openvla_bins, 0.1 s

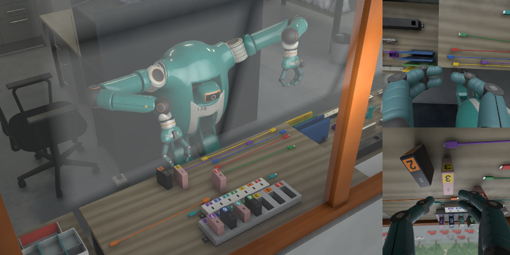R -52 136 1799, 25 94 21, 85 -32 43, 46, tips 0 -32 146, 12 31 146, -12 31 147. L 457 -191 2034, 12 89 44, -85 32 -42, 14, tips 0 16 130, 12 -15 131, -12 -15 131. Base. Camera 1233, -4 -83 -55

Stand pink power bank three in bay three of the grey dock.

128 128 128 128 128 128 92 128 128 128 128 128 128 128 128 128 128 128 128 128 128 128 29 128 128 128 128 128 128 128 128 128 127 128 128
